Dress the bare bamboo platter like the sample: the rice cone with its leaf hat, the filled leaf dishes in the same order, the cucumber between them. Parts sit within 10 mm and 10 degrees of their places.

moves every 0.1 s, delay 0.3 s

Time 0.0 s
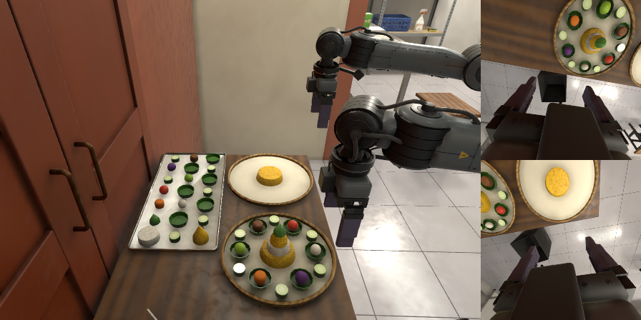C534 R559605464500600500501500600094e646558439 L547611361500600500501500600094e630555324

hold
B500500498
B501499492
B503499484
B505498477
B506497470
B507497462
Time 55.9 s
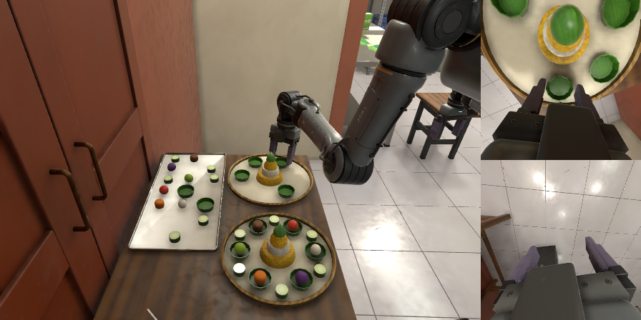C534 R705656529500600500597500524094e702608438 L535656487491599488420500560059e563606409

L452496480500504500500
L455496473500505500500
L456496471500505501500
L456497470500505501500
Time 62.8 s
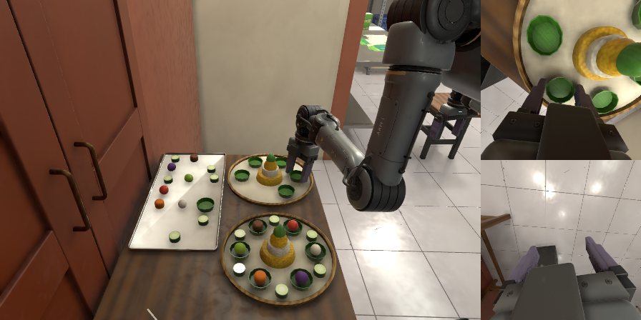C534 R705656529500600500597500524094e702609438 L548661467488599491442500582059e572606383

L499485496
L495484483
L489487468500500500508
L480491461500501500500
L471494463500502499500
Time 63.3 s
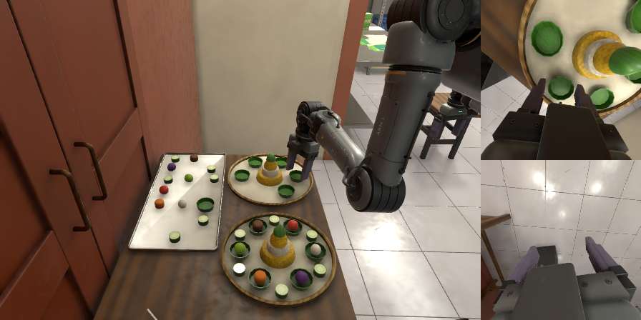C534 R705656529500600500597500524094e702609438 L548656465488599492442500582059e572606382

L462495471501502498500
L456496479501503498500
L453498484501504499500
L451498487501504499500
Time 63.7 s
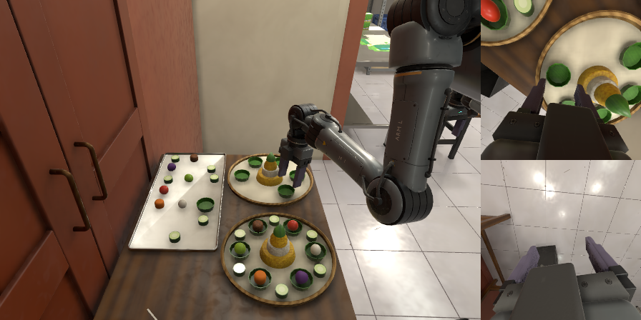C534 R705656528500600500597500524094e702609438 L537653449489599492444500583060e579603372

L451499488501504498500
L451500489501504498500
L451500489501504498500
L450501489501504498500
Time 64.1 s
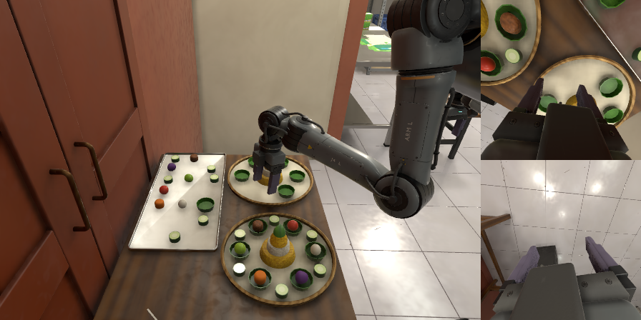C534 R705656529500600500597500524094e702609438 L514651441493600496449500586067e586607385

L450502489501504498500
L452502490501504498500
L457502491501504498500
L463502492501503499500
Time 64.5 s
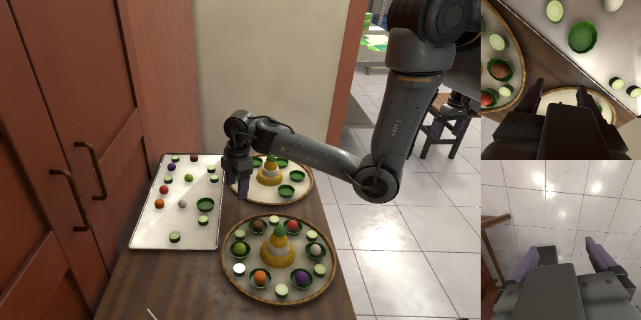C534 R705656529500600500597500524094e702609438 L492652435496600498455500589067e576609399

L474504494501503499500
L485505497501502499500
L494503499
hold
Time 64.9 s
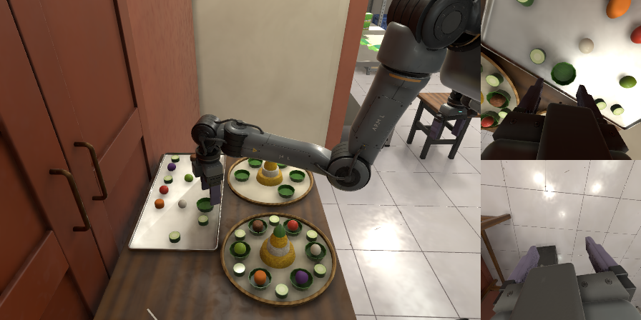C534 R705656529500600500597500524094e702609438 L477653432499600500459500591067e565607405

hold
hold
L500509500
L500517500
L501516500
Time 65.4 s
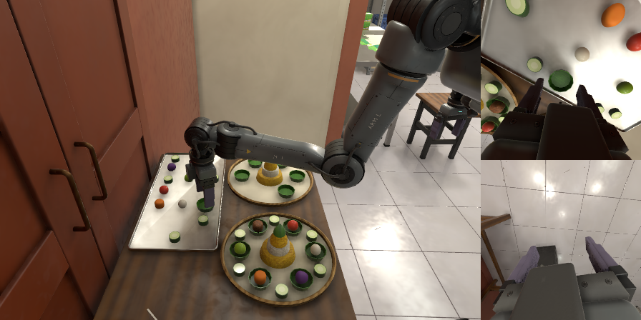C534 R705656529500600500597500524094e702609438 L475654431500600500460500592067e562606407

L500511500500501500500
L500506500
hold
hold
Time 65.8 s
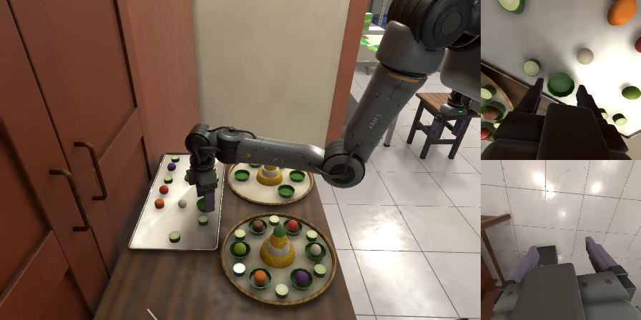C534 R705656529500600500597500524094e702609438 L475660431500600500460500592067e562606407

L500500500500500500484
hold
hold
hold
hold
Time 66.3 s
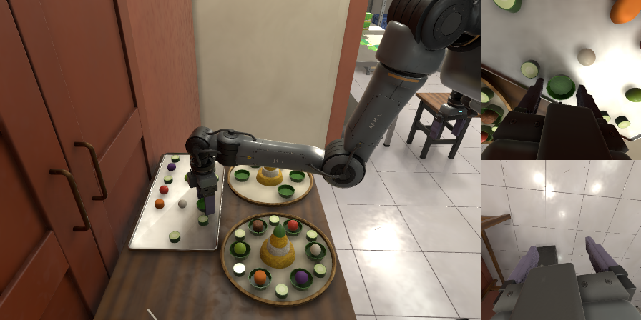C534 R705656529500600500597500524094e702609438 L475661431500600500461500592067e562606407

hold
L500499500
L500492500
L503486501
L516483507
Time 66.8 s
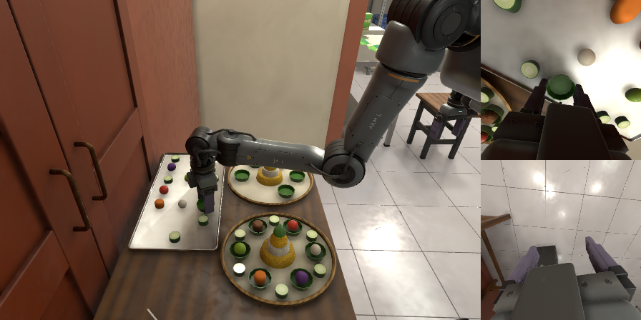C534 R705656529500600500597500524094e702609438 L475661431500600500461500592054e562606407

L531484513
L541490517
L546496519
L547500519e533503490
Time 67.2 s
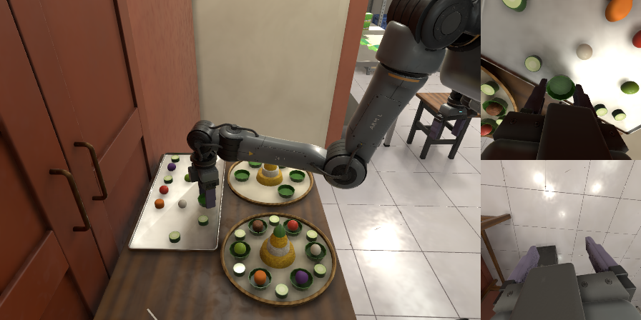C534 R704656529500600500597500524094e702609438 L477656433499600500461500592054e565607406

L546502519e530502490
L540504517e524500489
L534505514
L524505510
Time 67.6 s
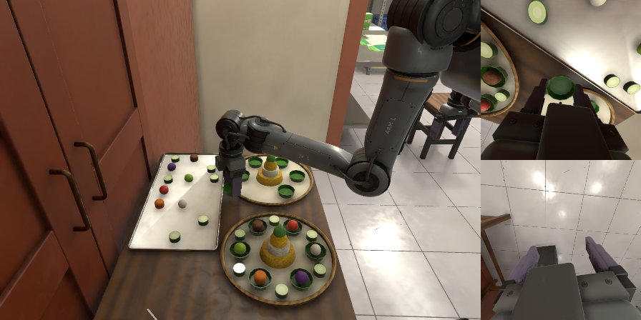C534 R705656529500600500597500524094e702608438 L497653441499600500461500592054e578609402

L514505506
L506503503
hold
hold
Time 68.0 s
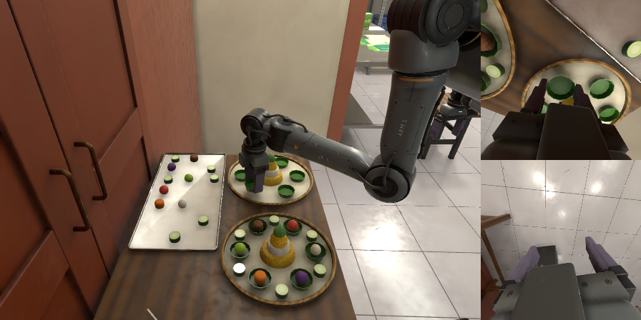C534 R705656529500600500597500524094e702608438 L512655447499600500461500592054e587609396

L500506500
L501512500
L501512500
L500509500500500500505
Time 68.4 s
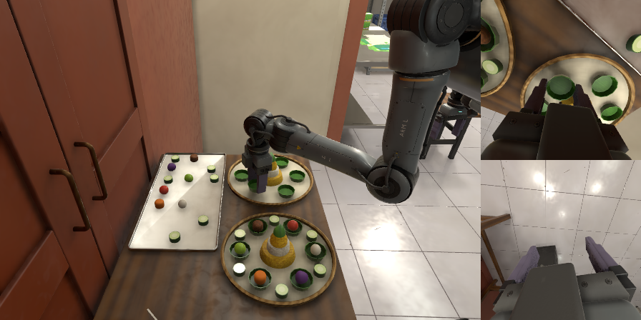C534 R705656529500600500597500524094e702608438 L514656448500600500461500592054e588608396

hold
hold
hold
L500500500
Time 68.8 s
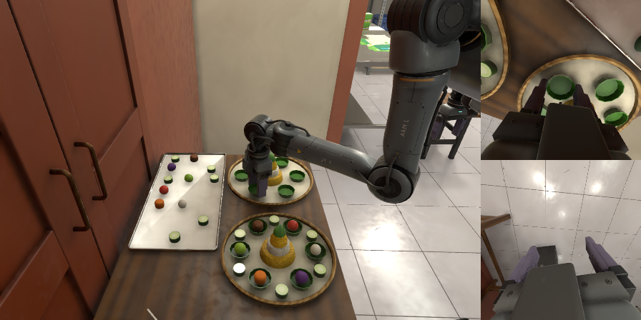C534 R705656529500600500597500524094e702608438 L514660448500600500461500592054e588608396

hold
L500499500
L499492500
L495484501
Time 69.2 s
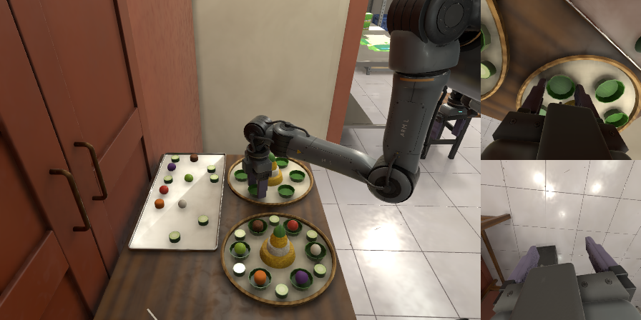C534 R705656529500600500597500524094e702608438 L514661448500600500461500592059e588608396

L479483506
L462485511500500500483
L452487514500503500500
L449491514500507500500
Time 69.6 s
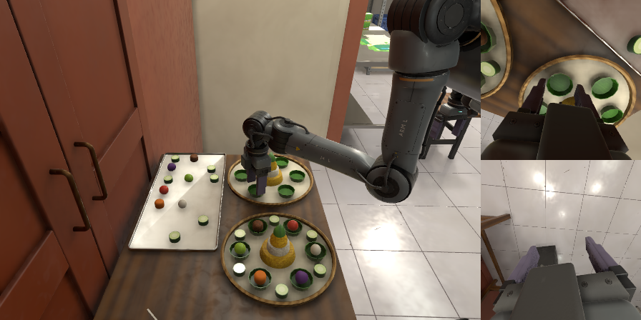C534 R705656529500600500597500524094e702608438 L512656448500600500461500592059e587609396

L450495514500510500500
L449496514500511500500
L449498515500512501500
L449500515500513501500
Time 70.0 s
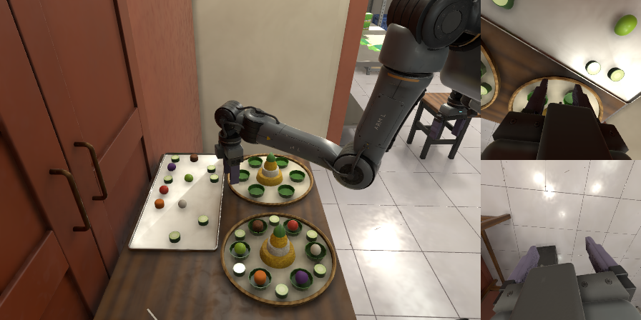C534 R705656529500600500597500524094e702608438 L491652454500600500468500595043e571608407

L455503513500513501500
L461504510500512501500
L473506507500511500500
L484506505501509500500
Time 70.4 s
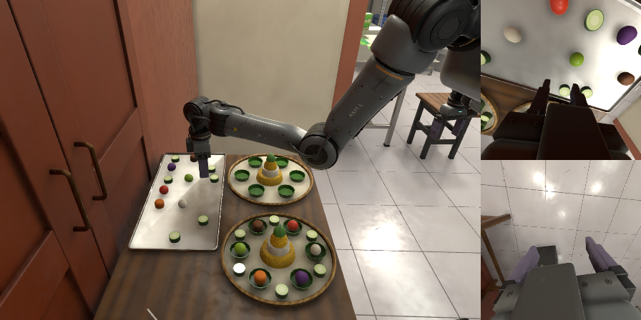C534 R705656529500600500597500524094e702608438 L468651460501600500486500599042e551601418

L493504503
L499501500500501501500
L500500500
hold
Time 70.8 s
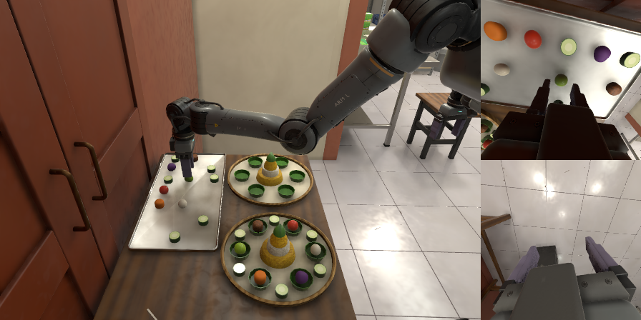C534 R705656529500600500597500524094e702608438 L457654463501600500501500600042e538593423

L500502500
L501508500
L502514499
L501514499
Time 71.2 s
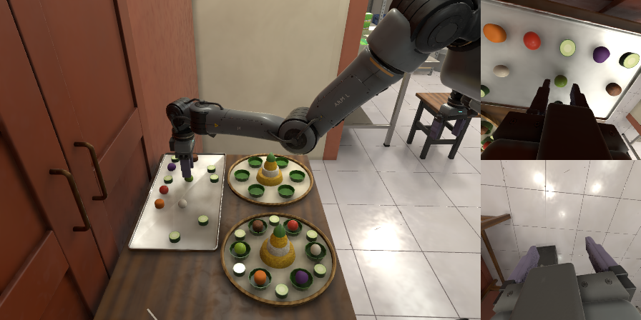C534 R705656529500600500597500524094e702608438 L457654463500600500501500600042e538593423

L500511500
hold
L500501500
L500500500500500500484
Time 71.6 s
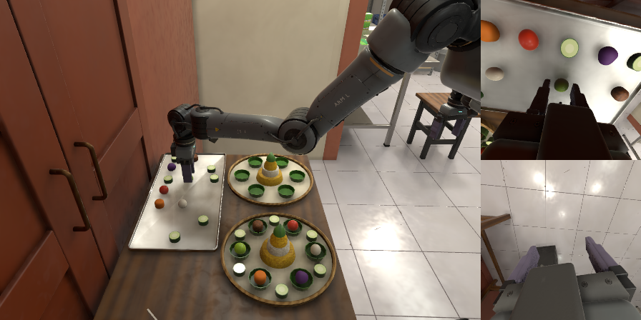C534 R705656529500600500597500524094e702608438 L458659463500600500501500600042e538593423

hold
L500500500
hold
hold
hold
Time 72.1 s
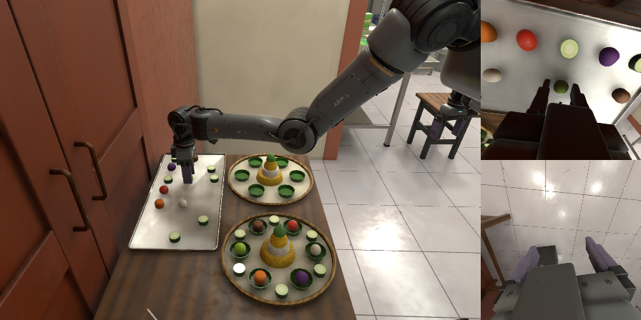C534 R705656529500600500597500524094e702608438 L458660463500600500501500600042e538593423

L500499500
L501492500
L504485501
L518483502
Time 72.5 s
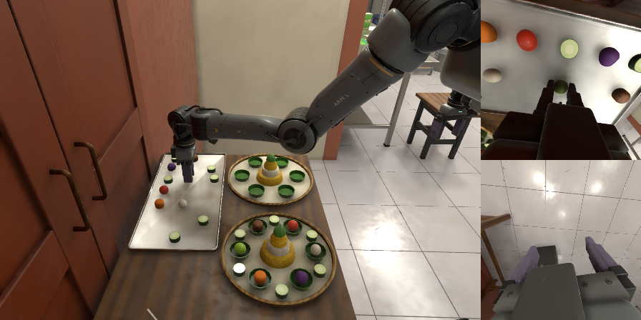C534 R705656529500600500597500524094e702608438 L458660463500600500501500600028e538593423

L535484504
L548490505
L552496505
L552499505
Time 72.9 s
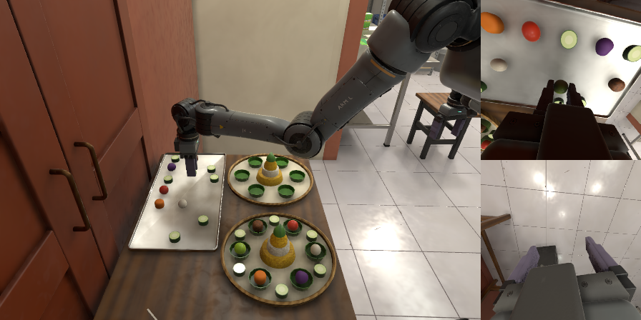C534 R704656529500600500597500524094e702608438 L463653464500600500501500600028e542595422

L551502506
L547504506
L540505504
L527504503
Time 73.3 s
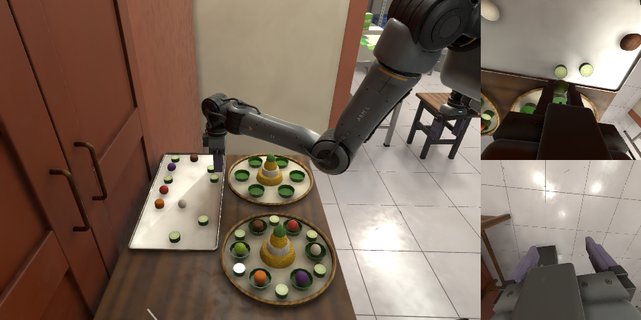C534 R705656529500600500597500524094e702608438 L486651466499600500501500600028e559604417

L517503502
L508501501
L502500500
hold
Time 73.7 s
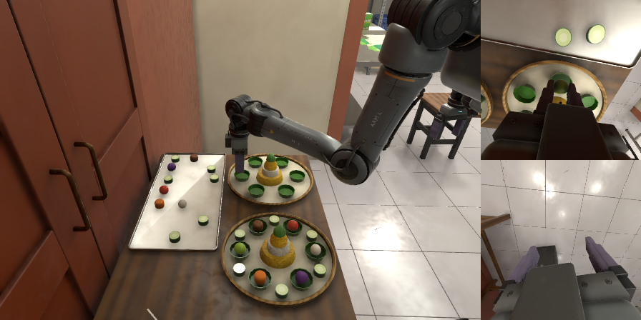C534 R705656529500600500597500524094e702608438 L501653468500600500501500600028e570607411

hold
L500506500
L500511500
L500511499
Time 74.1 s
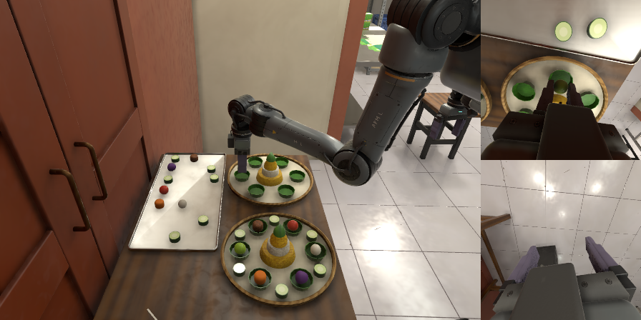C534 R705656529500600500597500524094e702608438 L502653468500600500501500600028e572608411

L500508500500500500505
L500504500
L500501500
hold
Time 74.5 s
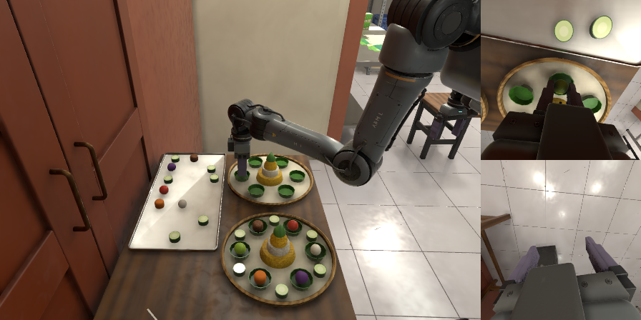C534 R705656529500600500597500524094e702608438 L502658468500600500501500600028e572608410

hold
hold
L500499500
L500493500
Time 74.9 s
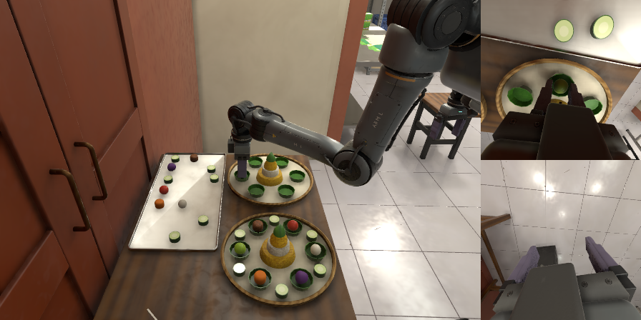C534 R705656529500600500597500524094e702608438 L502658468500600500501500600033e572608410

L497486501
L483484504
L468485506500500501509
L457488508500500502500
L453493509500500504500
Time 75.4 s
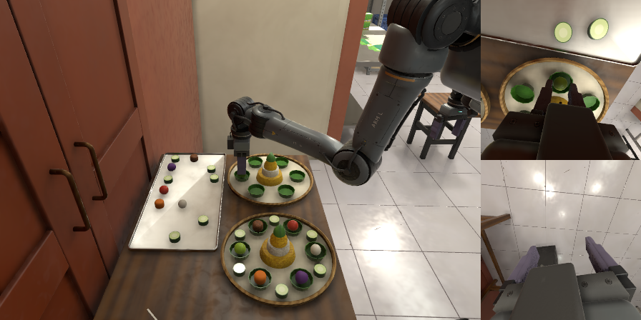C534 R705656529500600500597500524094e702608438 L499653469500600500501500600033e569607412

L451497509500500507500
L450499509500500508500
L450501509501500509500
L449502509501500510500
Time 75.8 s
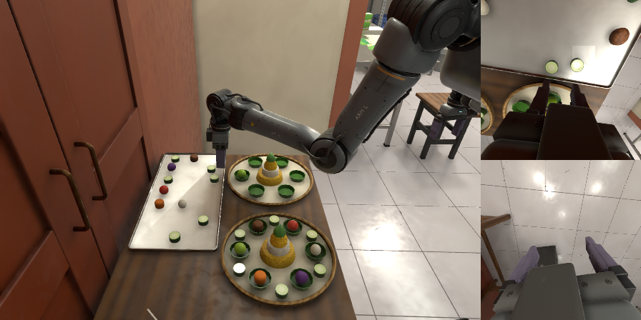C534 R705656529500600500597500524094e702608438 L482650472496600500501500600042e559604418

L450503509500500510500
L451504510500500510500e467478508
L456504509501500509500e471478507
L464504506501500509500
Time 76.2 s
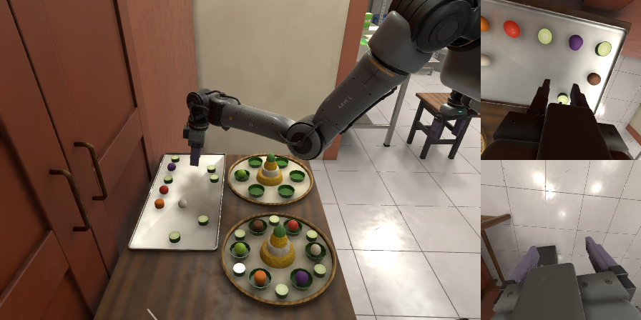C534 R705656529500600500597500524094e702608438 L457651476481598500501500600042e540594423

L475504505501500508500
L485503503500500506500
L492501502
hold
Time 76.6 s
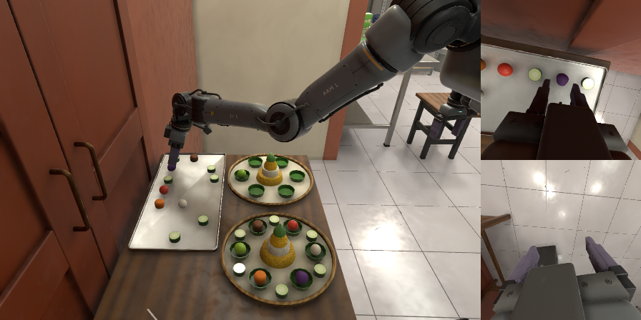C534 R705656529500600500597500524094e702609438 L440652479469595500501500600042e530585426

hold
hold
hold
hold
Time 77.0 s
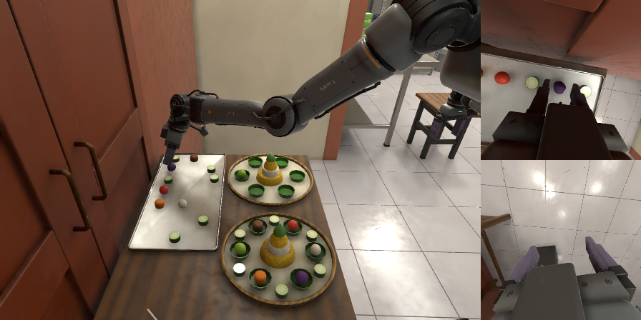C534 R705656529500600500597500524094e702609438 L438652480466594500501500600042e529584427

L501508500
L501515499
L501515500
L500510500501501501500
L500505500
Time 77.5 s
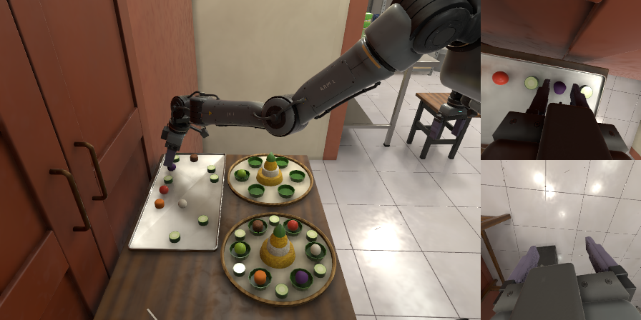C534 R705656529500600500597500524094e702609438 L438656479466594500501500600042e528584427

L501503499500500500500
hold
L500500501500500500484
hold
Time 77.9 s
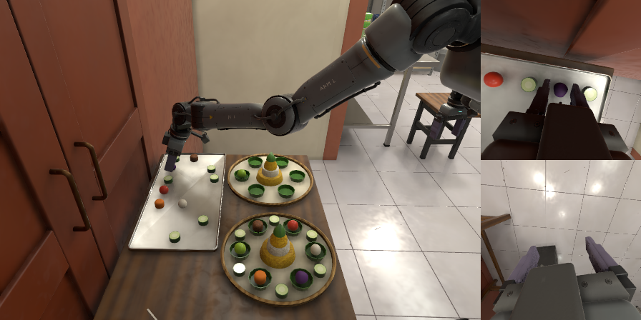C534 R705656529500600500597500524094e702609438 L439659479465594501502500600042e529584428

hold
hold
hold
hold
L500498500
